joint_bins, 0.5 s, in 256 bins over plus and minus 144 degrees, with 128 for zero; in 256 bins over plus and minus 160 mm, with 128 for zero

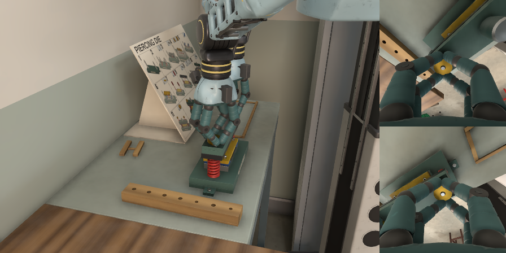R joints 62 12 -97 108 -119 87 55, 292 39 942, 0 0 -100, -72 -69 0, 0, tips 19 -9 131, 19 6 130, -19 8 131, -19 -1 128. L joints 85 58 -118 126 -113 66 -76, 339 202 941, 0 0 -100, -86 -51 0, 0, tips 19 8 129, 19 -7 129, -19 -7 129, -19 8 129. Torso joints 835. Base. Camera 376 906 1273, 2 -92 -40, -100 -2 -1

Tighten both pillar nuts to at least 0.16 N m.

128 128 128 128 128 128 128 0 127 127 128 128 130 130 128 131 129 128 126 128 130 127 126 128 129 127 111 0 128 127 128 128 130 128 128 129 128 128 126 128 129 128 128 128
